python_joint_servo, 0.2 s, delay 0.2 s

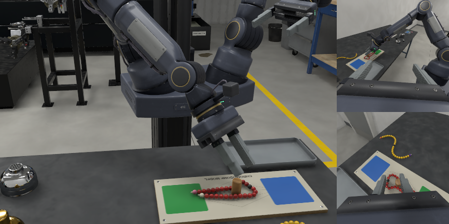R joints 16 45 25 94 113 -12 23, 645 -127 74, 62 33 -71, 48 -88 1, 36. L joints 11 -7 -2 124 55 68 67, 348 116 292, 25 -90 -36, -96 -28 3, 110. Torso joints 506. Camera 1154 -466 474, -86 29 -42, 32 95 0
right.servo_j([0.280, 0.789, 0.436, 1.633, 1.965, -0.206, 0.398])
right.gripper.move(0.036)
left.servo_j([0.193, -0.126, -0.026, 2.164, 0.952, 1.192, 1.178])
left.gripper.move(0.110)
torso.move(0.506)

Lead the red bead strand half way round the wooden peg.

right.servo_j([0.718, 1.008, 1.002, 1.498, 2.192, -0.562, -0.383])
right.gripper.move(0.057)
